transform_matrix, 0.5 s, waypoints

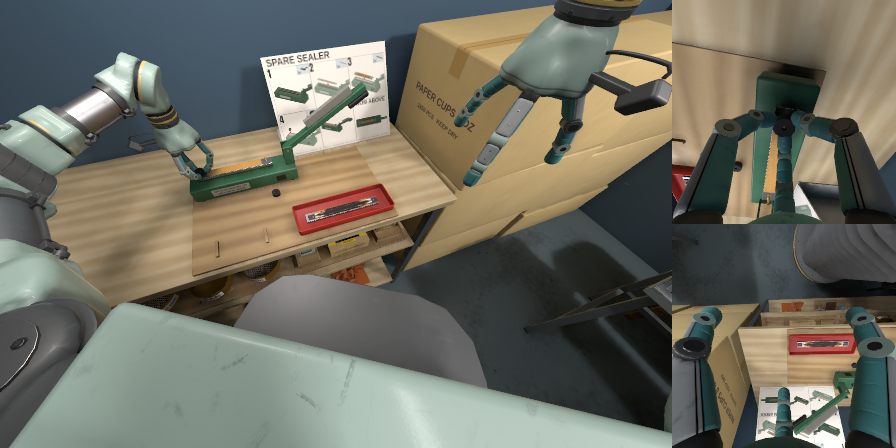R 423 -159 329, 0 0 -100, 0 100 0, 142, tips 0 -82 147, 71 41 147, -71 41 147. L 495 505 95, 0 0 -100, 33 94 0, 20, tips 0 18 146, 15 -10 146, -16 -8 146. Base. Camera 96 16 544, 55 12 -83, 21 -98 0
right matrix: -1.000 0.000 -0.002 0.423 0.000 1.000 -0.001 -0.159 0.002 -0.001 -1.000 0.329; gripper: 0.142; thumb: 0.000 -0.082 0.147; index: 0.071 0.041 0.147; middle: -0.071 0.041 0.147
left matrix: -0.945 0.327 -0.003 0.495 0.327 0.945 0.002 0.505 0.004 0.001 -1.000 0.095; gripper: 0.020; thumb: 0.000 0.018 0.146; index: 0.015 -0.010 0.146; middle: -0.016 -0.008 0.146
base: 0.000 0.000 0.000

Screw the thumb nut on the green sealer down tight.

right matrix: -1.000 0.000 -0.001 0.423 0.000 1.000 0.000 -0.160 0.001 0.000 -1.000 0.329
left matrix: 0.035 0.999 -0.003 0.495 0.999 -0.035 0.002 0.505 0.002 -0.003 -1.000 0.095; gripper: 0.005; thumb: 0.000 0.006 0.141; index: 0.001 0.001 0.138; middle: -0.001 -0.001 0.138
